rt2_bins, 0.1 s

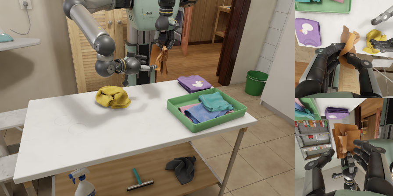R 508 -221 1015, -35 91 -21, -93 -36 1, 49, tips 0 -34 145, 23 33 147, 0 33 147, -23 32 147. L 455 -122 1067, -1 -1 -100, 2 -100 1, 0, tips 0 5 143, 23 -4 144, 0 -12 147, -23 -5 144. Base. Camera 1327 -592 1374, -78 36 -51, 40 92 3

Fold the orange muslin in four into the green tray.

0 129 126 127 125 127 127 154 128 128 128 128 128 128 128 128 128 128 128 128 129 128 128 127 128 130 255 128 128 128 128 128 128 128 128 128 128 128 128 128 128 128
